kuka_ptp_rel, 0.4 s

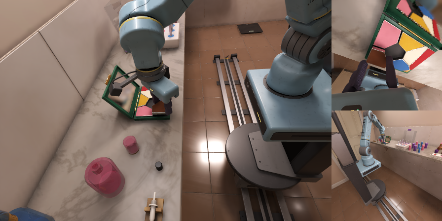R joints -29 29 -5 98 -14 62 144, 522 223 927, 0 -1 -100, 68 -74 1, 46. Torso joints 437. Base. Camera 432 563 1261, 14 -66 -74, -99 -8 -12

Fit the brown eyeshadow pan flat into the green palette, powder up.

PTP_REL {A1 -0.01, A2 0.50, A3 -0.02, A4 0.48, A5 0.47, A6 -1.18, A7 0.28}
GRIP(41.0)
